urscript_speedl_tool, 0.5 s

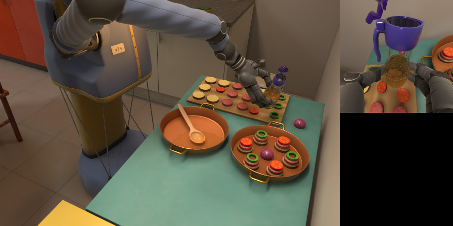R 388 622 974, 73 68 -8, -38 30 -87, 51, tips 0 -37 176, 15 36 178, -15 37 178. Base. Camera 729, 0 59 81, 100 0 0

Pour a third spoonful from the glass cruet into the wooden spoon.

speedl(in_tool([-0.101, 0.101, -0.159, 0.41, -0.25, 0.17]), a=5)
rq_move(195)
set_thumb([0.000, 0.000, 0.000])
set_index([0.000, 0.000, 0.000])
set_middle([0.000, 0.000, 0.000])
set_base([0.000, 0.000, 0.000])
